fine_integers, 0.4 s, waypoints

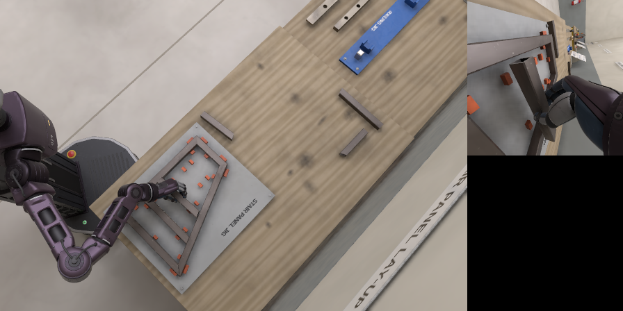R 472 -307 911, 32 -49 -81, 82 58 -2, 20, tips 13 23 105, 18 55 106, 3 56 105, -10 52 102, -23 52 92. Base. Camera 600 -566 2347, 7 24 -97, 96 -27 0
47179,-30675,91125,11716,22855,-4085,2014,1299,2266,10463,1780,5526,10566,345,5554,10525,-1043,5153,10161,-2306,5202,9180,0,0,0

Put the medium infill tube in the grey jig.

47088,-30634,90721,12240,22837,-3995,501,1202,4050,9879,1755,4548,10287,355,5248,10423,-1007,4736,9990,-2313,5195,9182,1,-6,0
